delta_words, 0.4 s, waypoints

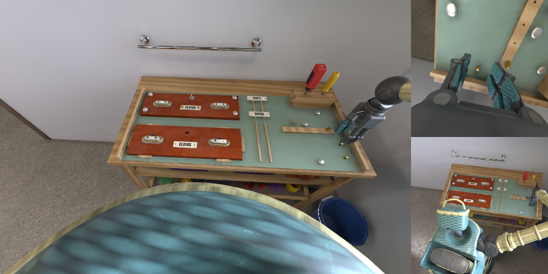R 584 607 433, 0 100 -1, 5 1 100, 46. Base. Camera 700, 0 82 57, 100 0 0

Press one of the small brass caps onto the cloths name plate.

R right 25 down 28 away 2 tipright 1 B500500500
